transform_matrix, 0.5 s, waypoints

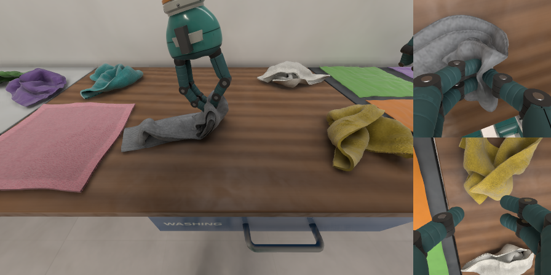R 457 -384 951, 0 18 -98, 0 98 18, 40, tips 0 -29 145, 12 28 146, -12 28 147. L 456 -5 874, -6 -24 -97, -26 -93 25, 0, tips 0 8 146, 12 -8 147, -12 -9 147. Base. Head 0 45. Camera 189 0 1035, 71 0 -71, 0 -100 0
right matrix: -1.000 0.001 -0.002 0.457 0.001 0.983 0.182 -0.384 0.002 0.182 -0.983 0.951; gripper: 0.040; thumb: 0.000 -0.029 0.145; index: 0.012 0.028 0.146; middle: -0.012 0.028 0.147
left matrix: 0.965 -0.256 -0.061 0.456 -0.263 -0.934 -0.242 -0.005 0.005 0.249 -0.968 0.874; gripper: 0.000; thumb: 0.000 0.008 0.146; index: 0.012 -0.008 0.147; middle: -0.012 -0.009 0.147
base: 0.000 0.000 0.000
head: 0.001 0.785

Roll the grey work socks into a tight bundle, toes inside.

right index: 0.012 0.027 0.147
left matrix: 0.969 -0.237 -0.065 0.456 -0.246 -0.931 -0.268 -0.003 0.004 0.276 -0.961 0.874; thumb: 0.000 -0.013 0.133; index: 0.012 0.010 0.138; middle: -0.012 0.009 0.138
